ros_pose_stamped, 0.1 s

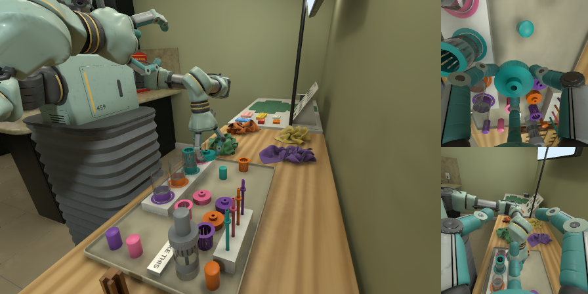R 399 -105 474, 0 100 0, 92 0 -39, 72, tips 0 -44 146, 38 22 147, -38 22 146. L 456 41 133, 10 0 -99, 85 52 9, 53, tips 0 33 145, 30 -17 146, -30 -17 146. Base. Camera 739 -537 431, -35 85 -39, 93 37 -2
right_pose: {position: {x: 0.3985, y: -0.1045, z: 0.4744}, orientation: {x: -0.590, y: -0.391, z: -0.391, w: 0.588}}
right_gripper: {position: 0.0716}
right_thumb: {thumb_x: 0.0000, thumb_y: -0.0440, thumb_z: 0.1463}
right_index: {index_x: 0.0378, index_y: 0.0220, index_z: 0.1466}
right_middle: {middle_x: -0.0379, middle_y: 0.0217, middle_z: 0.1464}
left_pose: {position: {x: 0.4557, y: 0.0412, z: 0.1334}, orientation: {x: 0.490, y: 0.870, z: 0.026, w: 0.045}}
left_gripper: {position: 0.0528}
left_thumb: {thumb_x: 0.0000, thumb_y: 0.0333, thumb_z: 0.1455}
left_index: {index_x: 0.0303, index_y: -0.0174, index_z: 0.1459}
left_middle: {middle_x: -0.0305, middle_y: -0.0171, middle_z: 0.1458}
base: {forward: 0.0000, left: 0.0000, turn_left: 0.000}

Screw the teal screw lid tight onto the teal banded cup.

right_pose: {position: {x: 0.3986, y: -0.1044, z: 0.4743}, orientation: {x: -0.590, y: -0.391, z: -0.392, w: 0.588}}
right_gripper: {position: 0.0722}
right_thumb: {thumb_x: 0.0000, thumb_y: -0.0442, thumb_z: 0.1464}
right_index: {index_x: 0.0385, index_y: 0.0220, index_z: 0.1466}
right_middle: {middle_x: -0.0382, middle_y: 0.0218, middle_z: 0.1464}
left_pose: {position: {x: 0.4202, y: 0.0517, z: 0.1698}, orientation: {x: 0.299, y: 0.951, z: 0.024, w: 0.075}}
left_gripper: {position: 0.0378}
left_thumb: {thumb_x: 0.0000, thumb_y: 0.0117, thumb_z: 0.1373}
left_index: {index_x: 0.0017, index_y: -0.0014, index_z: 0.1322}
left_middle: {middle_x: -0.0021, middle_y: -0.0016, middle_z: 0.1324}
base: {forward: -0.0002, left: 0.0001, turn_left: 0.000}
